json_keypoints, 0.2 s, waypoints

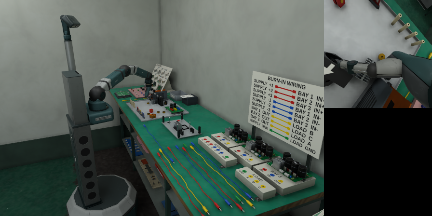R 660 319 836, 60 -9 -80, -79 12 -60, 22, tips 97 1 91, 20 42 116, 6 35 74. Base. Camera -325 -1685 1527, 45 83 -33, 88 -48 -3
{"arm": {"points": [588.5, 330.4, 931.5, 676.7, 316.6, 848.5, 643.3, 321.9, 823.0], "thumb": [97.1, 0.8, 91.2], "index": [20.2, 41.7, 115.8], "middle": [6.0, 34.6, 74.0]}, "base": [0.0, 0.0, 0.000]}

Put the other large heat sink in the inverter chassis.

{"arm": {"points": [588.7, 330.0, 944.5, 674.2, 317.7, 859.4, 647.2, 321.6, 838.6], "thumb": [89.7, 7.8, 99.2], "index": [20.1, 41.5, 115.7], "middle": [6.0, 34.5, 74.0]}, "base": [0.1, 0.0, -0.001]}
